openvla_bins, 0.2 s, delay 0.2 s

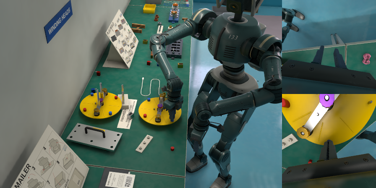R 166 121 1605, 0 80 60, 70 -43 57, 3. L 258 239 1372, 0 80 60, -49 52 -70, 32. Base. Camera 1135, 0 -80 -60

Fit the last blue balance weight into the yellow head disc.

128 117 120 127 128 129 73 128 128 128 128 128 128 73 128 128 128
